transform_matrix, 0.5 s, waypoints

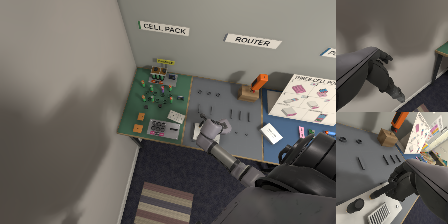R 201 -414 66, 0 0 -100, -30 -95 0, 20, tips 15 29 124, 22 64 125, 5 65 125, -12 42 56, -28 40 51. L 196 293 269, 22 -20 -96, -89 -45 -11, 96, tips 15 12 123, 26 -105 124, 5 -106 125, -16 -106 122, -40 -102 103. Base. Camera 202 -37 960, 27 -24 -93, -66 -75 0
right matrix: 0.953 -0.303 -0.001 0.201 -0.303 -0.953 -0.004 -0.414 0.000 0.004 -1.000 0.066; gripper: 0.020; thumb: 0.015 0.029 0.124; index: 0.022 0.064 0.125; middle: 0.005 0.065 0.125; ring: -0.012 0.042 0.056; little: -0.028 0.040 0.051
left matrix: 0.406 -0.888 0.217 0.196 -0.871 -0.448 -0.200 0.293 0.275 -0.108 -0.955 0.269; gripper: 0.096; thumb: 0.015 0.012 0.123; index: 0.026 -0.105 0.124; middle: 0.005 -0.106 0.125; ring: -0.016 -0.106 0.122; little: -0.040 -0.102 0.103
base: 0.000 0.000 0.000

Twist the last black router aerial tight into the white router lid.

right matrix: 0.998 -0.061 0.002 0.201 -0.061 -0.998 -0.004 -0.413 0.002 0.004 -1.000 0.129; index: 0.021 0.064 0.125; middle: 0.005 0.063 0.125; ring: -0.012 0.040 0.065; little: -0.027 0.038 0.059
